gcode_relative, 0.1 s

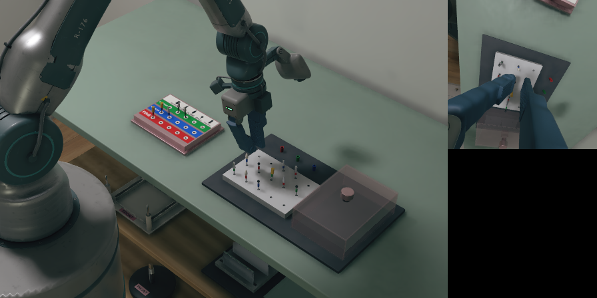R 504 -147 87, 7 -13 -99, 99 -7 8, 15. Camera -487 -834 1081, 60 47 -64, 62 -78 1

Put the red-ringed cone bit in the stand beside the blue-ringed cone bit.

G91 G1 X-4.1 Y-20.3 Z-0.8 A-0.4 B-0.3 C0.1 S15.0
